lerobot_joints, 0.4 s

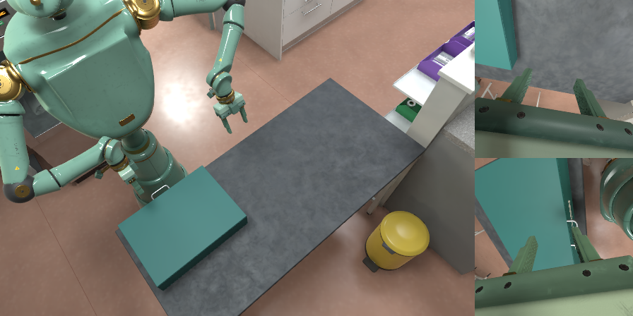R joints 42 33 -103 118 42 -98 39, 267 -110 217, 37 0 -93, -93 -1 -37, 57. L joints 57 75 -97 124 52 -64 -93, 346 335 302, 38 0 -93, 1 100 0, 69. Torso joints 637. Base. Camera 1017 -96 1398, -43 26 -86, 62 78 -8
{"right_j1.pos": 41.7, "right_j2.pos": 33.5, "right_j3.pos": -102.7, "right_j4.pos": 118.2, "right_j5.pos": 42.5, "right_j6.pos": -98.1, "right_j7.pos": 38.6, "right_grip.pos": 51, "left_j1.pos": 56.5, "left_j2.pos": 74.6, "left_j3.pos": -96.7, "left_j4.pos": 124.4, "left_j5.pos": 52.0, "left_j6.pos": -63.6, "left_j7.pos": -93.2, "left_grip.pos": 62, "t1.pos": 637.0, "forward.pos": 0.0, "left.pos": 0.0, "turn_left.pos": 0.0}

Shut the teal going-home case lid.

{"right_j1.pos": 50.0, "right_j2.pos": 44.4, "right_j3.pos": -100.2, "right_j4.pos": 126.0, "right_j5.pos": 54.6, "right_j6.pos": -94.0, "right_j7.pos": 30.8, "right_grip.pos": 60, "left_j1.pos": 56.6, "left_j2.pos": 74.7, "left_j3.pos": -96.6, "left_j4.pos": 124.5, "left_j5.pos": 52.1, "left_j6.pos": -63.8, "left_j7.pos": -93.2, "left_grip.pos": 62, "t1.pos": 636.3, "forward.pos": 0.0, "left.pos": 0.0, "turn_left.pos": 0.0}
